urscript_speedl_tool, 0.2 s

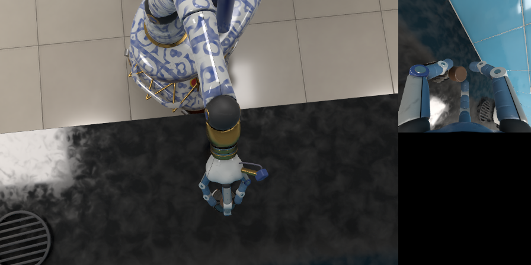R 58 1052 -50, 6 61 -79, -85 -39 -36, 42, tips 0 -34 146, 17 10 147, -29 17 146. Camera 1293, -1 99 12, 100 1 0

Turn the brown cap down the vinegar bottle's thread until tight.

speedl(in_tool([0.005, -0.002, 0.003, 0.49, 0.24, -0.45]), a=5)
rq_move(179)
set_thumb([0.000, 0.000, 0.000])
set_index([0.000, 0.000, 0.000])
set_middle([0.000, 0.000, 0.000])
